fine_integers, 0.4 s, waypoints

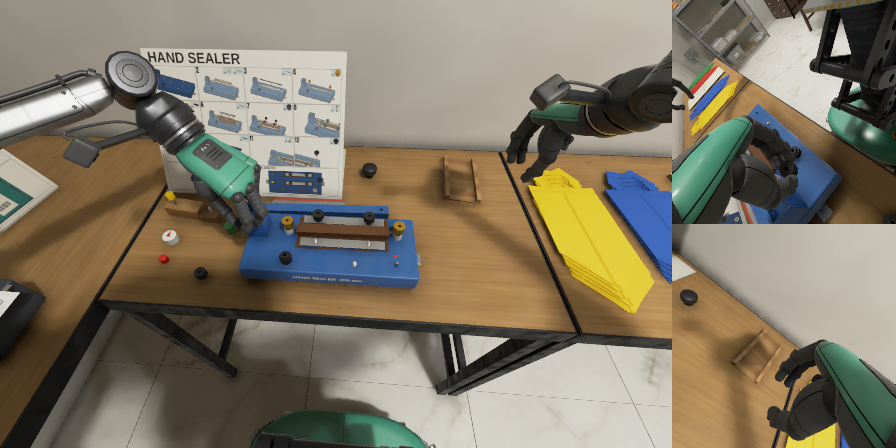R 547 -275 173, 0 0 -100, 100 2 0, 31, tips 15 24 124, 23 69 125, 6 70 125, -10 40 66, -21 39 60. L 424 187 138, -2 0 -100, 34 94 -1, 13, tips 15 -33 124, 23 -61 125, 5 -61 125, -10 -42 56, -22 -41 51. Base. Head 4 43. Camera 151 6 495, 61 6 -79, 8 -100 -1
54708,-27511,17341,21965,22443,67,3110,1464,2362,12402,2346,6944,12525,649,7000,12522,-1007,4005,6629,-2103,3873,5994,42373,18719,13781,-5342,-30717,79,1307,1513,-3302,12369,2350,-6139,12508,540,-6079,12451,-1000,-4227,5589,-2180,-4138,5075,0,0,0,774,7456

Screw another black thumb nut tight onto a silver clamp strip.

54716,-27521,17328,21968,22447,73,3138,1475,2295,12402,2315,7034,12523,647,7040,12530,-1012,3998,6570,-2075,3863,6001,44716,8827,13307,-673,-31055,230,0,1699,-5226,11652,2184,-5110,12144,531,-5128,12054,-1049,-4181,5646,-2105,-4054,5142,1,-2,-1,774,7453
